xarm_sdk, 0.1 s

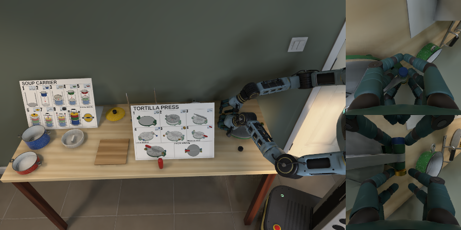R 643 -140 68, 57 15 -81, 79 15 59, 25, tips 19 -23 132, 19 17 131, -19 18 131, -19 -19 131. L 624 -49 57, 60 -30 -74, 80 17 58, 0, tips 18 6 130, 19 -7 130, -19 -17 131, -19 17 131. Base. Camera 447 894 1080, 32 -63 -71, -90 -43 -4
right.set_servo_cartesian([643.4, -140.5, 67.6, 144.0, -1.9, 102.1])
right.set_gripper_position(187)
right.move_thumb(18.6, -23.3, 131.9)
right.move_index(18.6, 17.5, 130.6)
right.move_middle(-18.6, 18.4, 130.9)
right.move_ring(-18.6, -18.7, 130.8)
left.set_servo_cartesian([624.1, -48.7, 56.8, 142.1, 20.1, 86.8])
left.set_gripper_position(0)
left.move_thumb(18.2, 6.3, 129.9)
left.move_index(18.6, -7.1, 130.4)
left.move_middle(-18.6, -17.3, 131.1)
left.move_ring(-18.6, 17.1, 131.2)
base.move(0.0, 0.0, 0.0)

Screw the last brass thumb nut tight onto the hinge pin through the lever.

right.set_servo_cartesian([637.8, -141.4, 83.7, 143.9, -1.9, 102.1])
right.set_gripper_position(79)
right.move_thumb(18.6, -18.0, 130.7)
right.move_index(18.6, 18.6, 130.7)
right.move_middle(-18.6, 18.5, 130.6)
right.move_ring(-18.6, -18.8, 130.7)
left.set_servo_cartesian([623.9, -48.4, 57.1, 142.1, 20.1, 86.8])
left.move_thumb(18.2, 4.7, 129.2)
left.move_index(18.6, -4.9, 129.3)
left.move_middle(-18.6, -12.7, 129.7)
left.move_ring(-18.6, 11.8, 129.7)
base.move(0.0, 0.1, 0.0)
